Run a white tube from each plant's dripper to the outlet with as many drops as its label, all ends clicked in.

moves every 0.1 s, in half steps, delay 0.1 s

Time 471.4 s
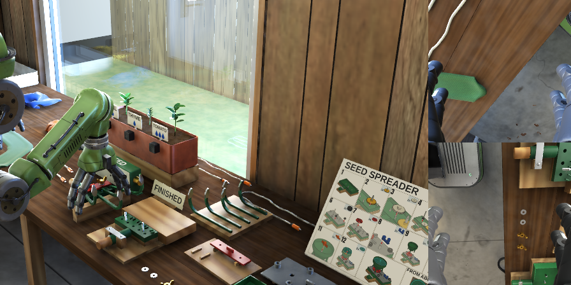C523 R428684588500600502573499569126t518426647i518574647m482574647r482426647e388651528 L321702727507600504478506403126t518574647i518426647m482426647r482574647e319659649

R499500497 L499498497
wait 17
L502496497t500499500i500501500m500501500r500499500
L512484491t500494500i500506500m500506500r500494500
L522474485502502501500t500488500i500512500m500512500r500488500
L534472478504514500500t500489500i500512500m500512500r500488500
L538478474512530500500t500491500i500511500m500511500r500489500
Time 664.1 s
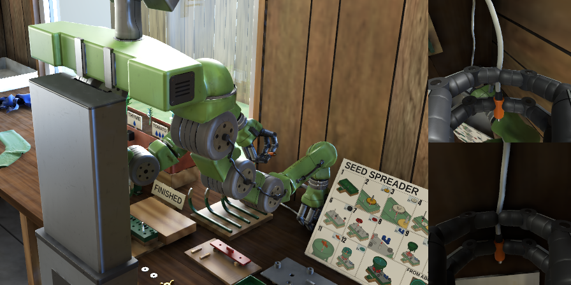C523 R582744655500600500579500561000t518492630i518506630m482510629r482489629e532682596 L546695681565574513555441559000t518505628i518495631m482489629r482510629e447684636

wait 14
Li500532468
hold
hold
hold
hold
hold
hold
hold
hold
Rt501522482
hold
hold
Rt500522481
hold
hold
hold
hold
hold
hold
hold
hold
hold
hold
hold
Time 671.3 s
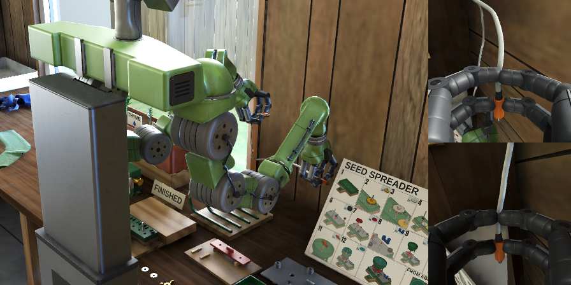C523 R581700654517596520577474558000t519492631i518506630m482510629r482489629e528679591 L539664692559575528551438560000t518505628i518494631m482489629r482510629e455670643

R498414492510472478500 L484468516477456489500
R497426494502454473500 L485466514476456486500
R497432494497446470500 L486468513477456484500
R497432494495444469500 L485468514477456484500
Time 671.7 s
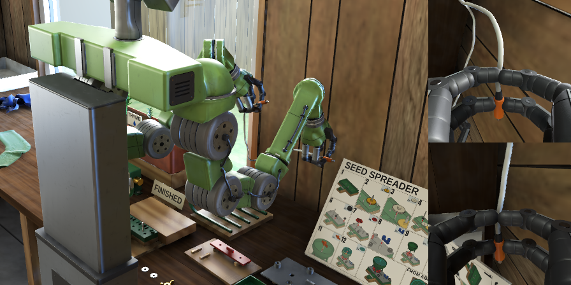C523 R581682653527591531555459573000t519492631i518506630m482510629r482489629e527676590 L536657696557575533523447582000t518505628i518494631m482489629r482510629e457667645

R497434494496446467500 L484468512477456484500
R495434493494448466500 L486468513477456484500
R496434491492448465500 L485468514478458482500
R498434492491448464500 L485468514478458482500
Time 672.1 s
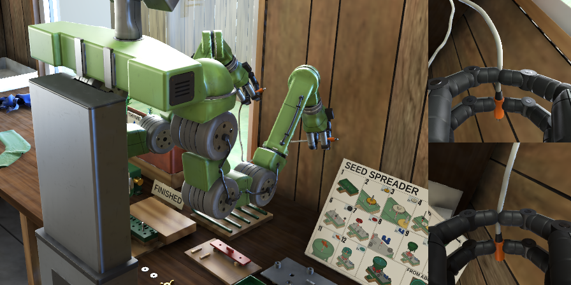C523 R581668652535585540512454588000t519492631i518506630m482510629r482489629e526673588 L533650699554575538489462592000t518505628i518494631m482489629r482510629e459664647

R497432494490450462500 L483468513478456482500
R497432494490452462500e495474493 L485468514479456481500e509490508
R497432494488452461500 L485468514479458481500
R497432494485454461500 L484470512477462480500
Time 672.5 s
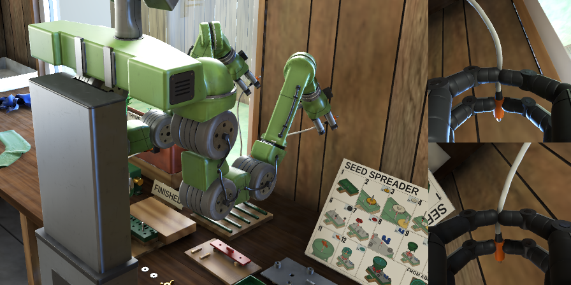C523 R581654652541578547467464587000t519492631i518506630m482510629r482489629e525668587 L530644703552574543456481588000t518505628i518494631m482489629r482510629e461661649

R497436494482456464500 L487474511478466482500
R497438494479458469500 L489476510481472484500
R499450495481466477500 L490480508486478487500
R499464495486476485500 L493486505491486492500
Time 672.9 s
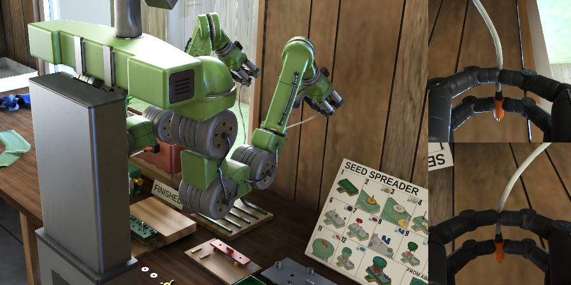C523 R581641651544574551435487575000t519492631i518506630m482510629r482489629e525660587 L527639705551574543435500576000t518505628i518494631m482489629r482510629e463657652

R498480496493488492500 L495492501496492495500
hold
L498498496500500500500
hold
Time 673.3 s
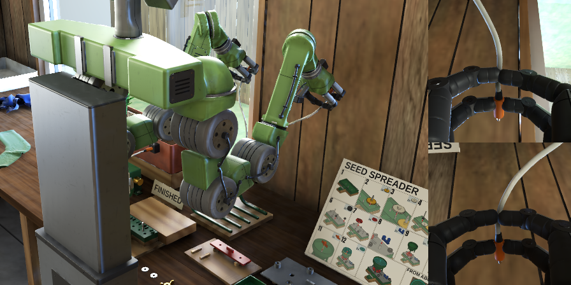C523 R581637650544574551429494570000t519492631i518506630m482510629r482489629e526655587 L527637706551574544431505573000t518505628i518494631m482489629r482510629e463656653

hold
hold
hold
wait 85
B499501500
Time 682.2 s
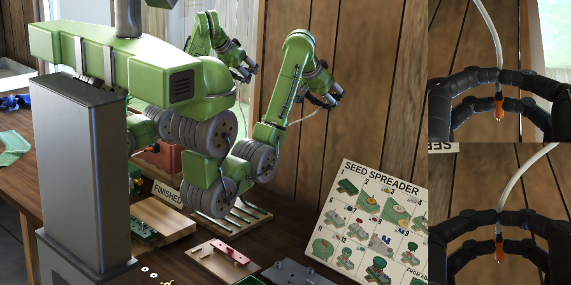C523 R581637650544574551429494570000t519492631i518505629m482510629r482489629e526655587 L527637706551574543432504573000t518505628i518495631m482489629r482510629e463656653

B496505500
Li500532467 B491512500
Lt501479482 B485520499
B479528499
